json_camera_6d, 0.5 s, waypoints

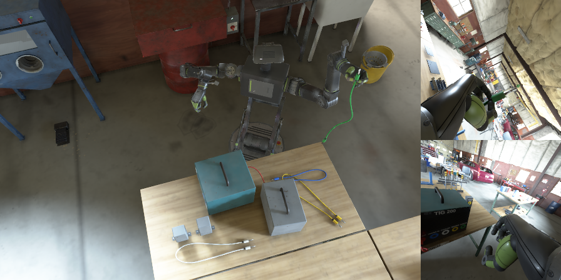R -55 -188 2089, 16 80 57, -64 52 -56, 16, tips 17 25 106, 17 68 107, 6 44 74, -10 40 66, -22 39 59. L 645 -255 1460, -35 67 -66, -94 -26 23, 0, tips 17 -36 106, 19 -53 108, 7 -45 63, -10 -43 56, -21 -41 51. Base. Camera 2040, -6 -50 -86
{"right": {"position": [-0.055, -0.188, 2.089], "rotation": [0.748, 0.280, -0.601, -0.644, 0.524, -0.557], "gripper": 0.016, "thumb": [0.017, 0.025, 0.106], "index": [0.017, 0.068, 0.107], "middle": [0.006, 0.044, 0.074], "ring": [-0.010, 0.040, 0.066], "little": [-0.022, 0.039, 0.059]}, "left": {"position": [0.645, -0.255, 1.460], "rotation": [0.019, -0.696, -0.718, -0.936, -0.265, 0.231], "gripper": 0.000, "thumb": [0.017, -0.036, 0.106], "index": [0.019, -0.053, 0.108], "middle": [0.007, -0.045, 0.063], "ring": [-0.010, -0.043, 0.056], "little": [-0.021, -0.041, 0.051]}, "base": [0.000, 0.000, 0.000]}

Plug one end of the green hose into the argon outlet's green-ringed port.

{"right": {"position": [-0.054, -0.188, 2.089], "rotation": [0.749, 0.281, -0.601, -0.644, 0.524, -0.558], "gripper": 0.016, "thumb": [0.017, 0.025, 0.107], "index": [0.018, 0.069, 0.108], "middle": [0.006, 0.044, 0.075], "ring": [-0.010, 0.040, 0.066], "little": [-0.021, 0.039, 0.059]}, "left": {"position": [0.646, -0.253, 1.460], "rotation": [0.020, -0.697, -0.717, -0.937, -0.264, 0.230], "gripper": 0.000, "thumb": [0.020, -0.054, 0.095], "index": [0.023, -0.036, 0.096], "middle": [0.007, -0.044, 0.064], "ring": [-0.010, -0.042, 0.056], "little": [-0.021, -0.041, 0.051]}, "base": [0.000, 0.000, 0.000]}
